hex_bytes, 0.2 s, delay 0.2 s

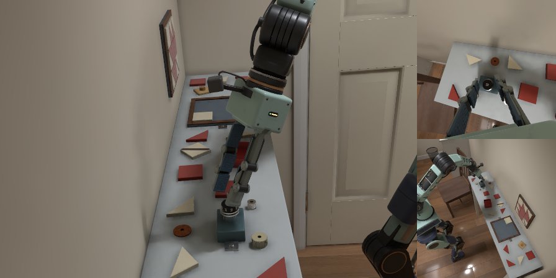R 0 425 665, -39 90 -19, -42 1 91, 44. Base. Camera 518, -4 44 90, 100 8 0

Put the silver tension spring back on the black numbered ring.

72889D7938068027F1AED800800800
